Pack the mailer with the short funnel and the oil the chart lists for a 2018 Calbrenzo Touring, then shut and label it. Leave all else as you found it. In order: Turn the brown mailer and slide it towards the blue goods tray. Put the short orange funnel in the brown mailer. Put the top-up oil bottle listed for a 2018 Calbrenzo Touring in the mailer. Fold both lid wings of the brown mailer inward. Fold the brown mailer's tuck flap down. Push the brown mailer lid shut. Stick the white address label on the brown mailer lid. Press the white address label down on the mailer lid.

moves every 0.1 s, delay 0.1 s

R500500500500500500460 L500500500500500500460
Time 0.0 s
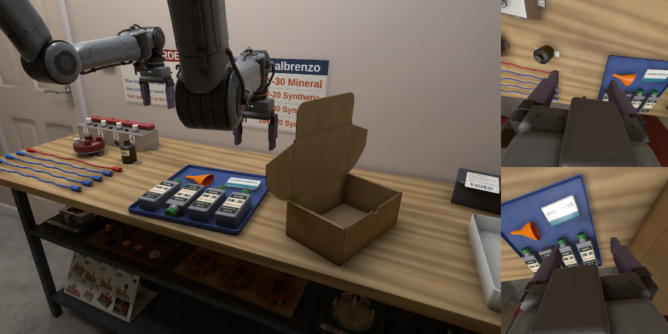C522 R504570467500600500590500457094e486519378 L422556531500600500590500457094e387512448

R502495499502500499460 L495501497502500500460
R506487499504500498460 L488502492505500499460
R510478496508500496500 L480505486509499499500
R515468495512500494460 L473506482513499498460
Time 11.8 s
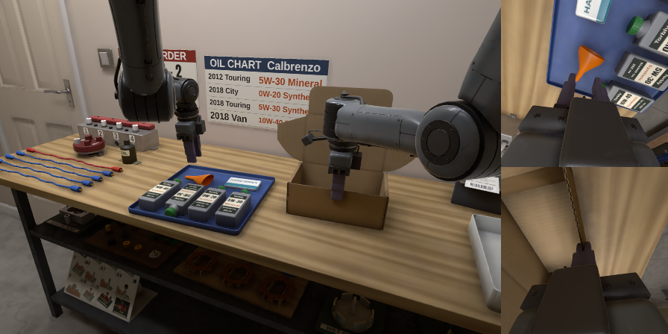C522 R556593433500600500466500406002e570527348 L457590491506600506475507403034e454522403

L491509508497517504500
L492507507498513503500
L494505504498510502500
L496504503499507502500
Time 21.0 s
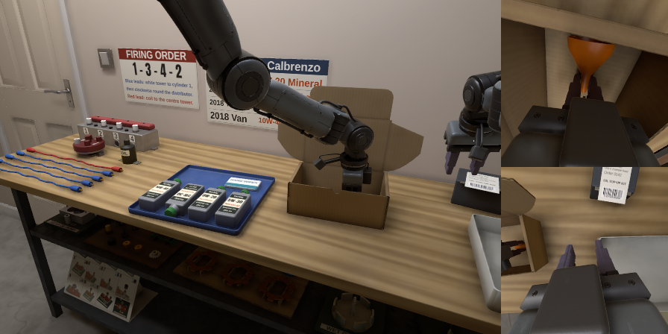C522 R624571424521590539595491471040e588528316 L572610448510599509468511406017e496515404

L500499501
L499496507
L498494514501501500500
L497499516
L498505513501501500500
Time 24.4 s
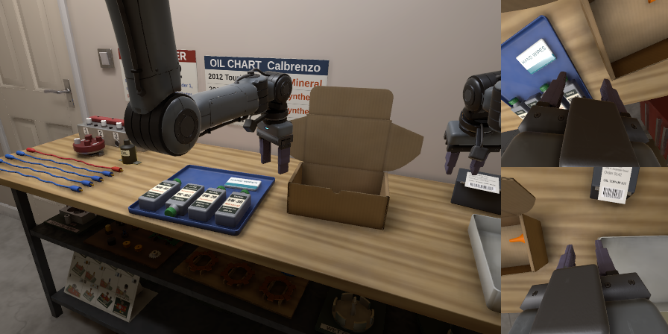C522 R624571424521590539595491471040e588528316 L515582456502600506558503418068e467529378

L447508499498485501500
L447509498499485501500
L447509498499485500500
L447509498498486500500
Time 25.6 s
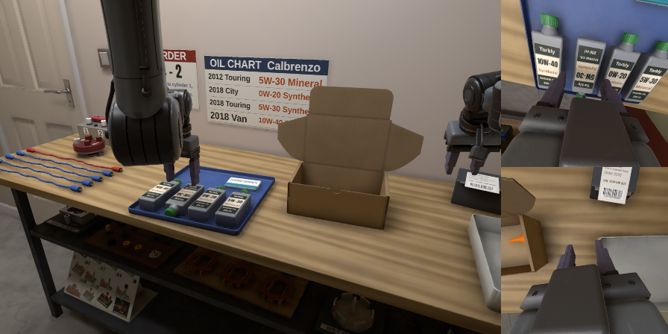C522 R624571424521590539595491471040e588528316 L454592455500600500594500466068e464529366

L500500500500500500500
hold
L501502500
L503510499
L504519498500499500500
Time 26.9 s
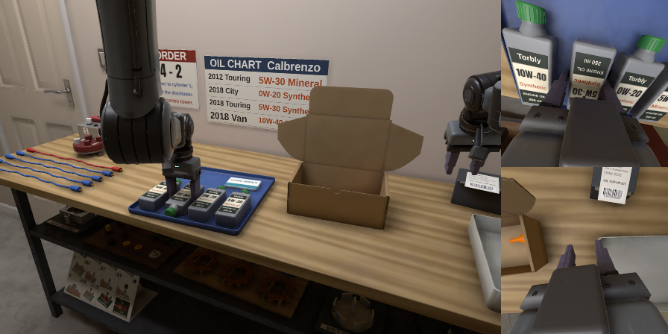C522 R624571424521590539595491471040e588528316 L454607454500600500594500467062e461529367

hold
L500500500500500500497
hold
L500500500500500500497
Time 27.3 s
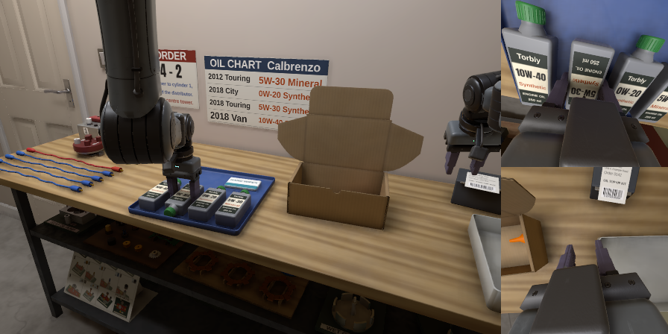C522 R624571424521590539595491471040e588528316 L455607454500600500594500467056e461529367

hold
L500498500500500500497
R499498501499497499500 L500486500501500499500
R498496503498493498500 L501471500503500499500
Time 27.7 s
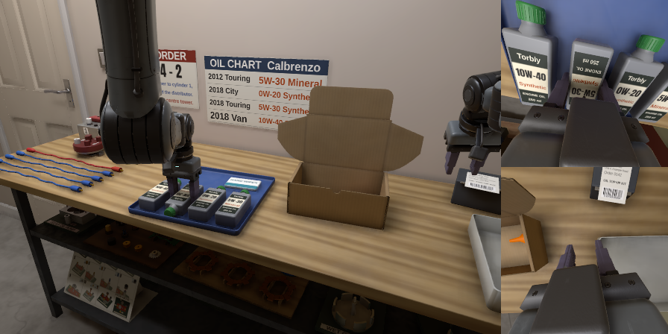C522 R624571424521590539595491471040e588528316 L455607454500600500594500467054e461529367

R498494505497490496500 L504458500505502499500
R497493506495487495500 L510454499505505499500
R497492507494484494500 L522465499505510500500
R496491508495484494500 L532479499505515502500
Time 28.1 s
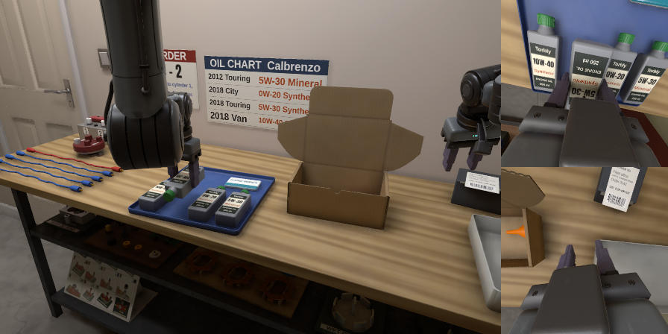C522 R623568426520591537598484486040e589528319 L457591454502600506593501464053e466528361

R496492506495484494500 L537487497505517502500
R496491507495484494500 L538489497505517502500
R496492507494484495500 L538489498505517502500
R497492507494484495500 L537489498505518502500
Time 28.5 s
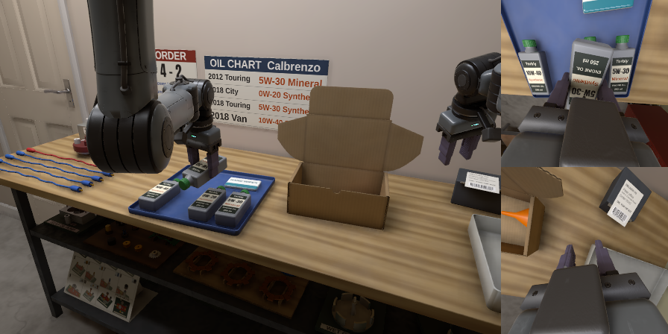C522 R621565429519592535597476509040e590528325 L470584453501599513584506445053e461528356

R496492507495484494500 L538489498505518501500
R496491507495484494500 L539489497504517501500
R497491507494484494500 L540490497504517502500
R496491508494484494500 L539492498503518502500
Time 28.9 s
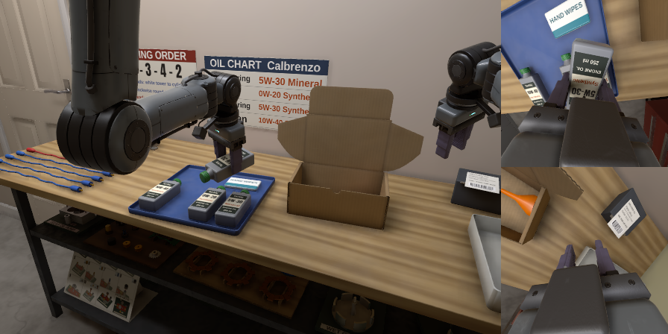C522 R619561432519593532587469538040e589528332 L489579451503598520563514424053e452527357

R496491507495484494500 L540495498502518502500
R497491507495484494500 L543498498500518502500
R497492510495484495500 L542500499499518502500
R496492513495484495500 L543501499498518502500
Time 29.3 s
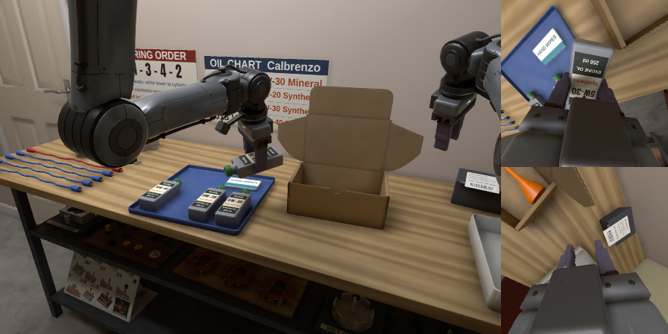C522 R618557435520594529572466560040e588528339 L507577450505597522540518410053e449528367

R496493517496483496500 L542501498498517502500
R495495522497482497500 L542501498498517502500
R495495525498483498500 L541501499499518502500
R495495525498484498500 L541501499499518502500
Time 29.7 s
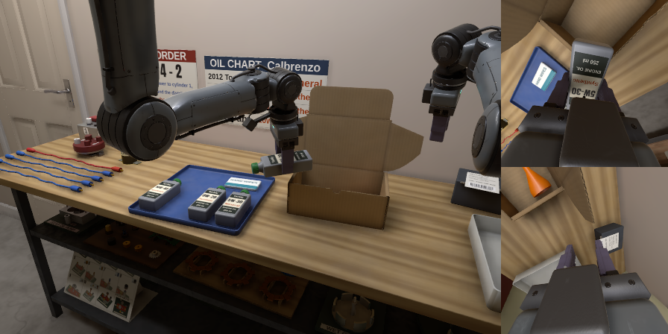C522 R616554443518594528551466579040e587527349 L526578449507598518513517402053e459529376

R496497521499486499500 L541501498498518502500
R497498515499490499500 L541501498498517502500
R499499508 L540501497499517502500
R499500503500499500500 L536501498499516502500
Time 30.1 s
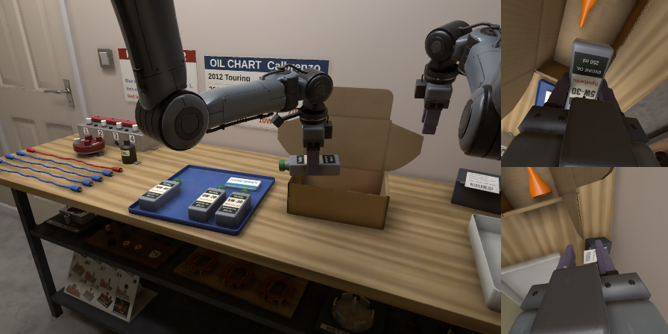C522 R615553451515595529534467588040e588524358 L542579448508599514489515402053e471528385

R500500500 L527500499499512502500
L518499499499507501500
L508499500
L502500500500501500500
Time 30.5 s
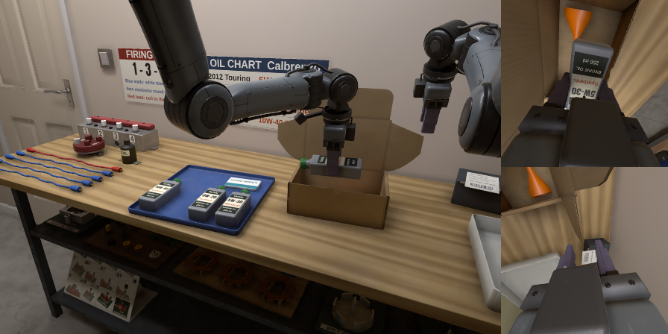C522 R614552453514595529532468589040e588524358 L557579447507599510467512406053e480525391

hold
L500499500
L500500500499500500500
L500508501495500503500
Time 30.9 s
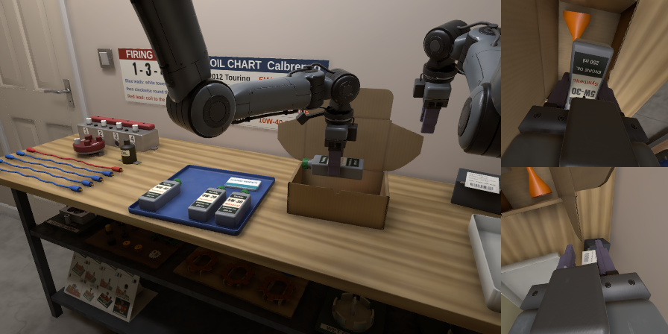C522 R614552453514595529532468589040e588524358 L557579447507599510466512407053e480525391

L500518502492499505500
L501527501493499505500
L500535500496500503500
L500539500
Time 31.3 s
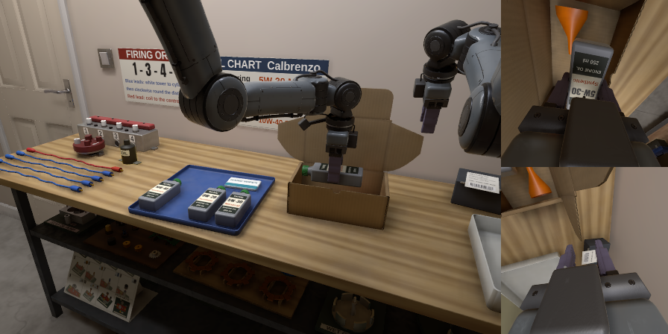C522 R614552453514595529532468589040e588524358 L557585447502600502467503406053e486523394

L500538500
L500534501500500500500
L500527501
L500514500
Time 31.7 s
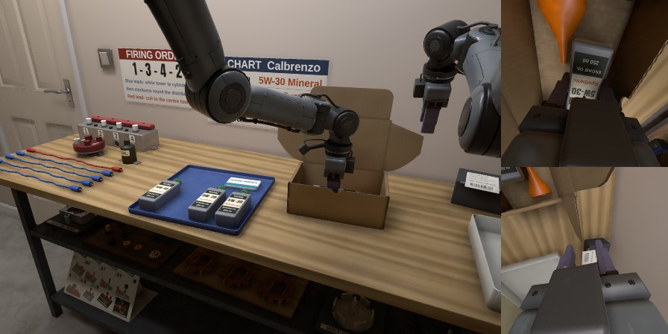C522 R614552453514595529532468589040e588524358 L557604447500600500466500406053e487520400

L500504500
L500500500
hold
L500500500500500500509
hold
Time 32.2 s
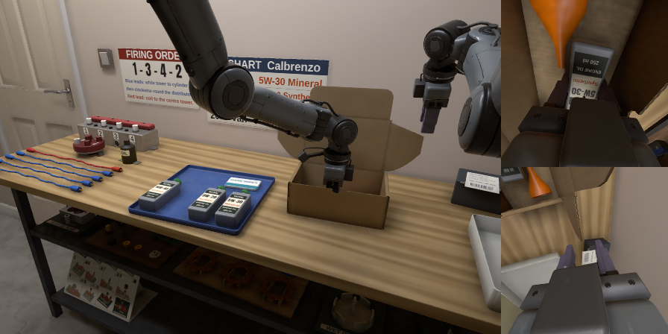C522 R614552453514595529532468589040e588524358 L557608447500600500466500406053e488519402

hold
hold
L500498500
L499486501502500499500
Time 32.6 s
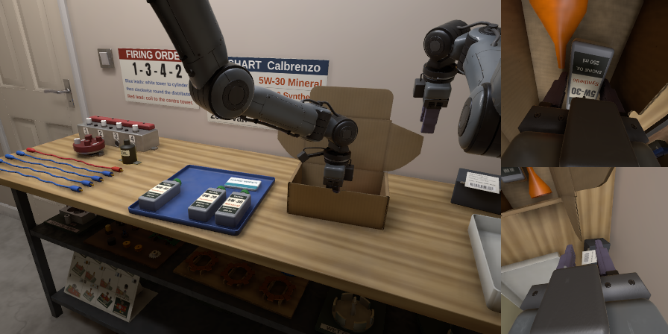C522 R614552453514595529532468589040e588524358 L557608447500600500466500406062e488519402

L497472503505500499500
L495459504506500498500
L495451506507500498497
L488451511508500499500
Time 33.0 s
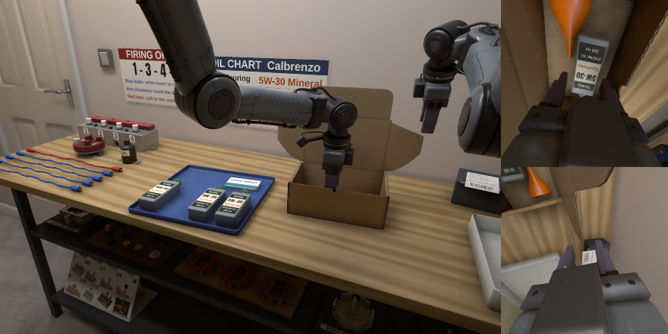C522 R614552453514595529532468589040e588524358 L556594449503600507466508406062e482522398

L480454515508500499500
L472459520508499500500
L466464523508499501497
L464467524507499501500
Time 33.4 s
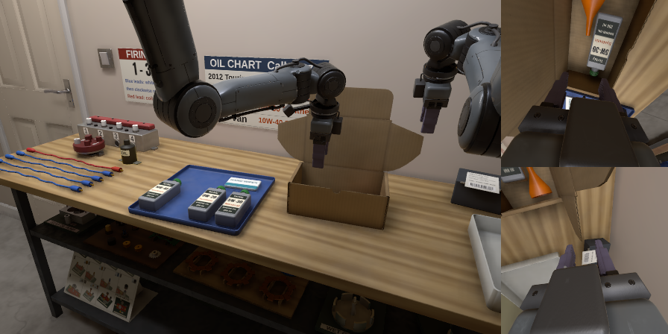C522 R614552453514595529532468589040e588524358 L547574456504598520467520408056e474525394

L464468525507499502497
L465468526507499502500
L466469529506499501497
L471476535504500499500
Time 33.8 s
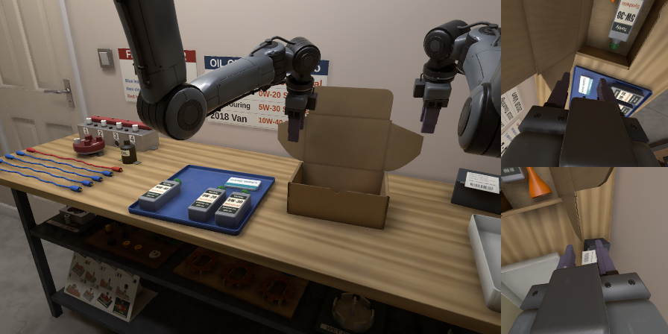C522 R614552453514595529532468589040e588524358 L531560468502595530468529410050e467526393

L478482540502501497497
L486488538500501496500
L492494530500501497497
L496498516
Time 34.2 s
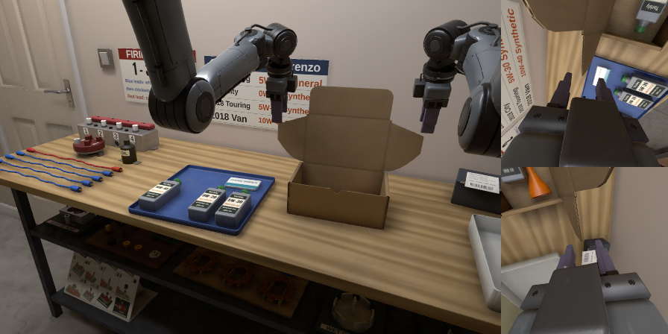C522 R614552453514595529532468589040e588524358 L522553484507595532468532411044e471525396

L499499505500500500497
L500500500
hold
R500501500 L500501500
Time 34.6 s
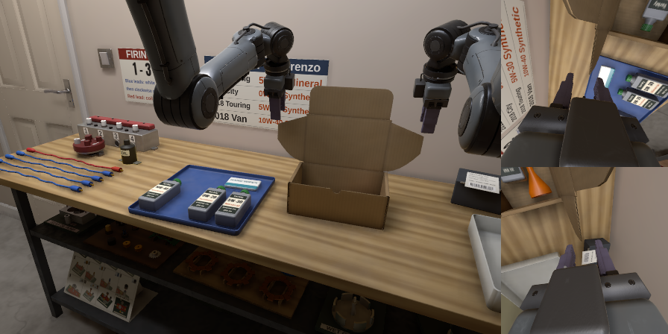C522 R614552453514595529532468589040e588524358 L522552486507595532468532411041e473524398

R501506500497499502500 L500505500497500500500
R501512501494499505500 L501511500492501499500
R499517502491499507500 L503516500488501499500
R499521501489499508500 L503519499486501500500
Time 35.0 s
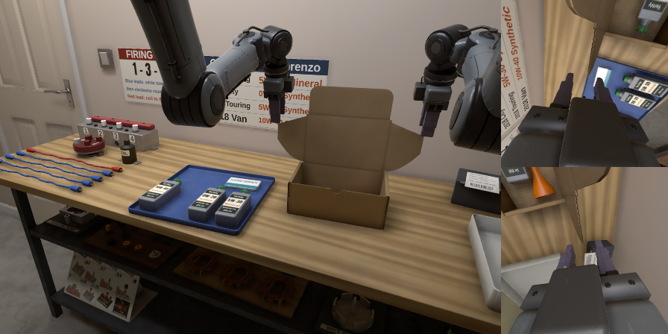C522 R615556453509597524533475591040e586523361 L522556487508597524468525409041e476523398

R499522501488499509500 L503520499485501500500
R500521501489500509467 L502519499485500499466
R500516501491500507500 L502515499489500499500
R500511500494499504500 L502510499493501500500
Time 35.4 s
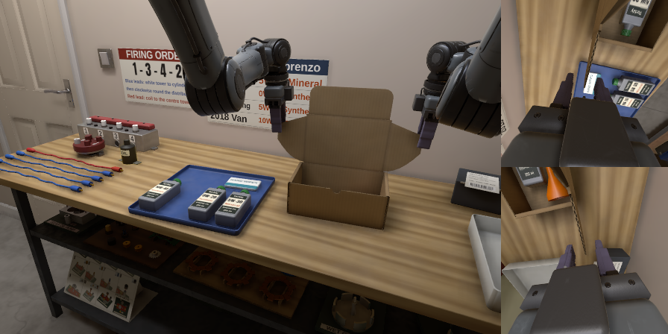C522 R614566454496600507534495594040e586518371 L523564486509600502467505406041e486519404

R500506500497499502500 L500505499496500500500
hold
hold
hold
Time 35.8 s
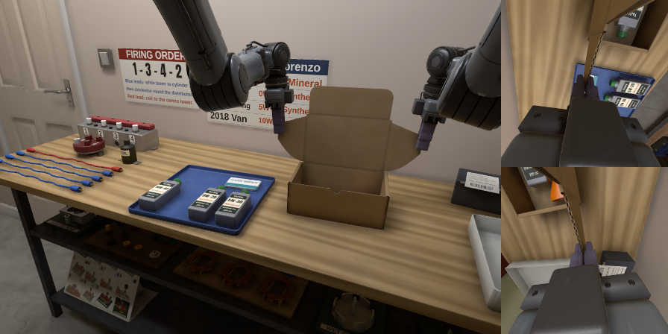C522 R614568454493600503533500594007e587516374 L523566486509600497467500406007e487518406

L500500500500501500497
hold
hold
L500500500500500500508
R499500498500503500500 L500500498500497500500
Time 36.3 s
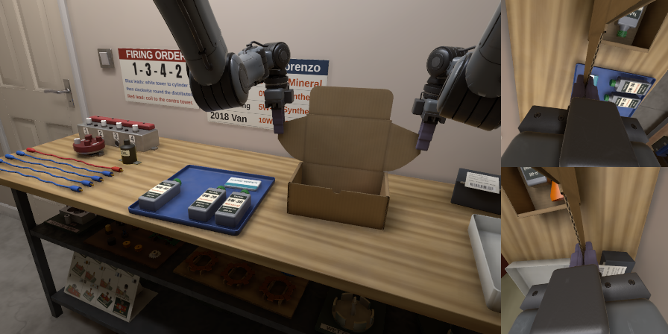C522 R614568454493600503533500594007e587516374 L523566486509600497466500406006e487518406

R498500494500508500500 L499500495500493500500
R496500491501512500500 L498501491501488500500
R494500488502516500500 L497501488502484500500
R492500487502518500500 L497501485502482499500
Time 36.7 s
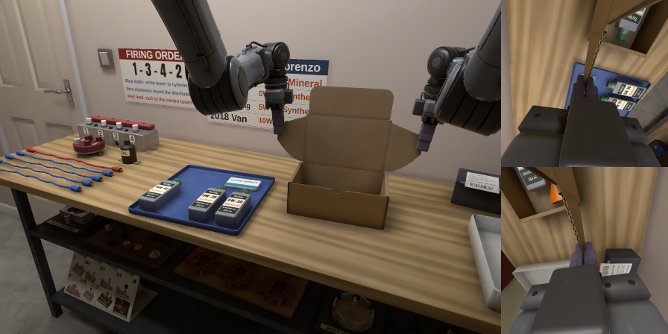C522 R613568451493600504543499590007e585518371 L523566484510600498476501403006e487519403

R491501487502518500500 L499501485502481499500
R490501488502519500500 L501502485502481499500
R489501489503519500500 L502502485502482498500
R487502490504518501500 L503502485502482498500
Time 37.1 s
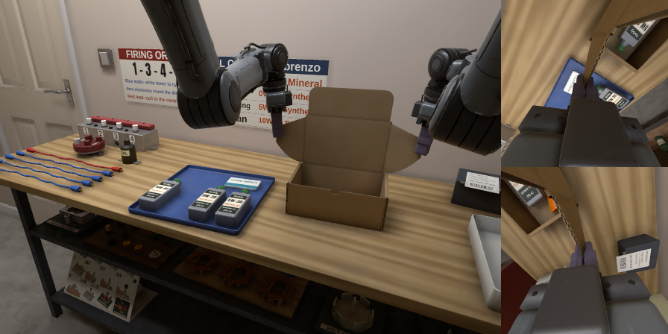C522 R611568446495600508564497577007e579523362 L522566479510599504501504400006e483524394

R487502492505517502500 L504503486502483498500
R486503493507516503500 L505503487502483497500
R487503494509516504500 L505504486502483497500
R487503494509516504500 L505504487502484497500
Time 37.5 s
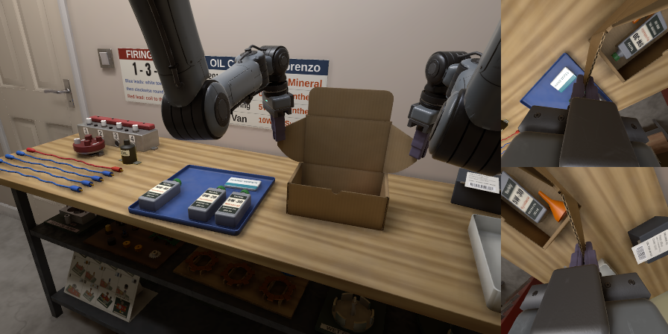C522 R605569441496598518584493554007e575526352 L522567472512599511532506405006e479526386

R487503496509516504500 L505503488502484497500
R487503497510515503500 L506504488503484497500
R487504497510515503500 L507504489503484496500
R488504497511515503500 L507504489502484496500
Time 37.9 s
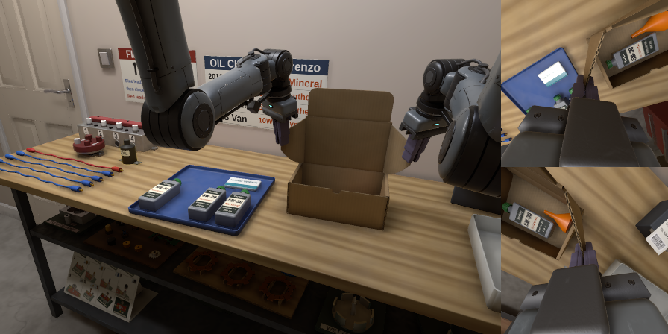C522 R600570439497595532595492530007e573528339 L524568466513597518555508417006e471528380

R488503498511515503500 L508503490502484496500
R488503499511515502500 L507503491503484496500
R488503500511516502500 L507503491503485496500
R489503500511515502500 L508503492502485496500
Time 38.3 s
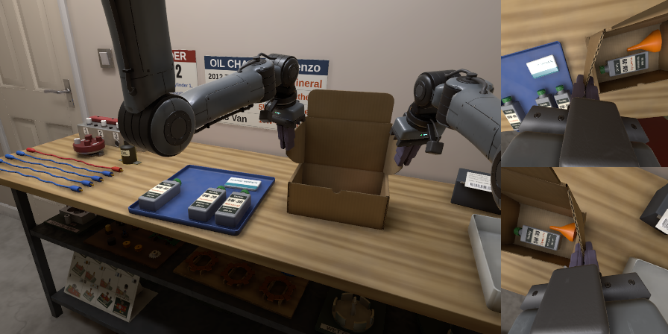C522 R594571439504588547600493506007e582529323 L527570462514596525574507433006e463529378

R489502501511515502500 L509503493502484496500
R490503502511515501500 L509503493503485495500
R490503502512514501500 L509504493504486495500
R491505500513513500500 L508505493505487495500
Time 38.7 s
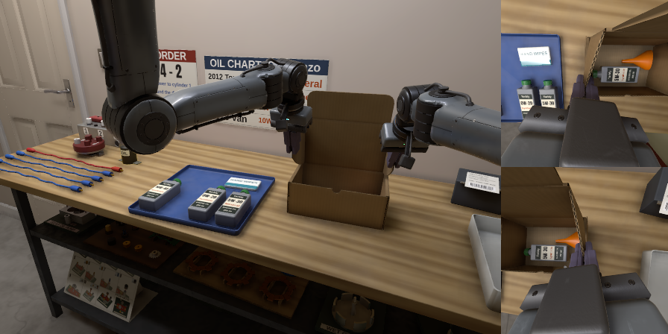C522 R590572439514579559598497481007e592527317 L531571458513594532588504453006e455528382

R492506500514511499500e494500496 L506506494507489494500
R494508499516508497500e493500493 L504508494509492494500e480494512
R496510497517505495500 L502510493511495494500e480493513
R497512496517503494500 L500513493513498494500e479491517
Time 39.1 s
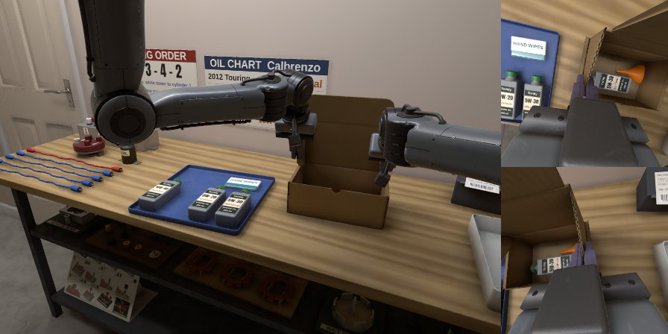C522 R586574439526565572594501465007e590527314 L534574456515588544595499469006e447526388

R497514496517501494500 L498515494515500495500
R498514496516499494500 L497515495514501496500
R500513496512497495500 L498512496512502497500
R500509497507497496500 L498508498509502498511
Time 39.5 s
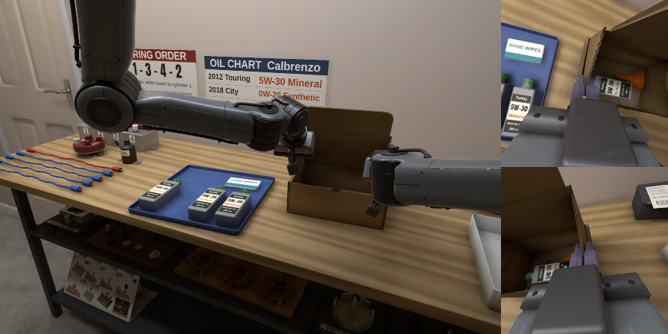C522 R585580437533541585593502463007e588527311 L533580453521576562595498470006e440522394

R501505499503499498500 L499503499
R500502500
hold
hold
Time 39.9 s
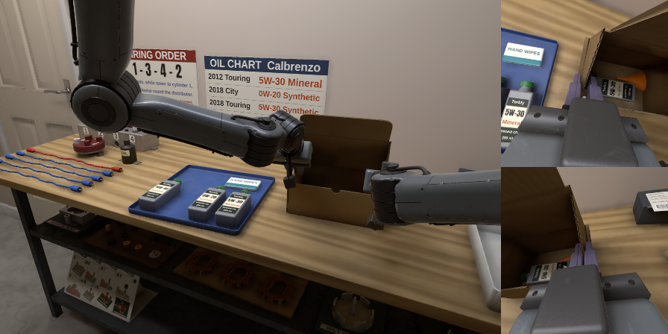C522 R585582436532533589594501465007e588527311 L532582452524570567595498468017e439522394

hold
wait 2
L494494488501501501500
L489486478501503503500
L484480486503507507500e482492508
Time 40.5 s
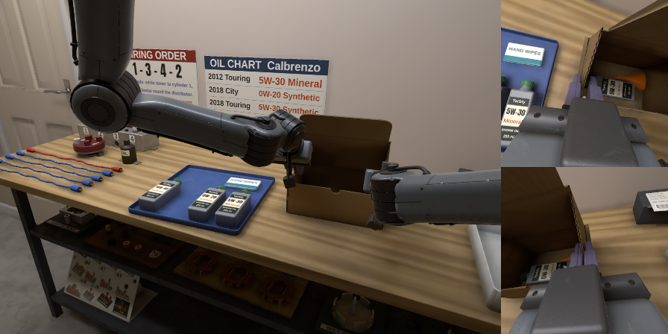C522 R585582436532534588594501465007e588527311 L532581450524570567595499467017e438522393

L482476503505511510500
L480476513505512512500
L481477515505513513500
L484477516506513513500
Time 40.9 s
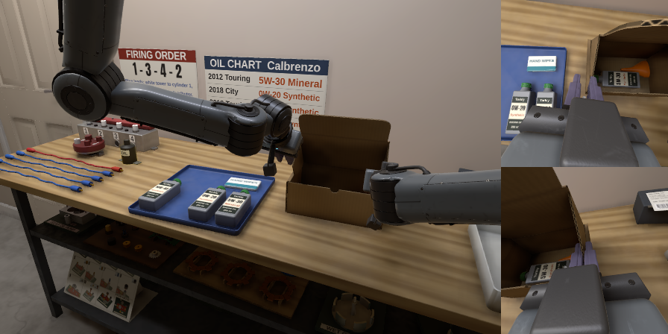C522 R585582436532534588594501465007e588527311 L524571449524569568588514455017e429517399

L486477517506512512500
L492478517505512512500
L496478518504513513500
L500479518504513513500
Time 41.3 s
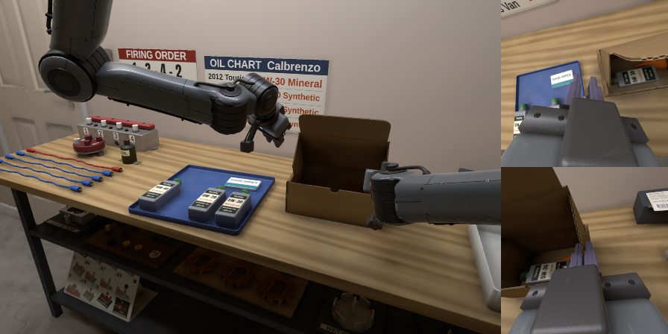C522 R585582436532534588594501465007e588527311 L518561456524568569573534441017e422510406

L501480518504512513500
L503479518504512512500
L503479518504513512500
L504480517504513513500
